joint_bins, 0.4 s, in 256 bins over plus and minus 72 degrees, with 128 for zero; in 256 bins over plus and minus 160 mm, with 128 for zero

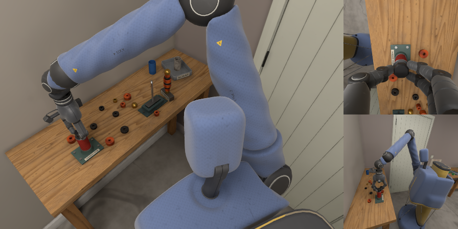R joints 157 -12 -125 104 -20 51 -160, 532 289 140, 0 1 -100, 94 33 1, 28, tips 0 -27 176, 15 24 177, -15 24 177. Torso joints 452. Base. Camera -118 190 881, 60 -28 -75, -41 -91 2

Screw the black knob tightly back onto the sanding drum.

119 133 139 127 105 125 198 20 128 135 125 128 122 126 128 122 125 128 128 128 128
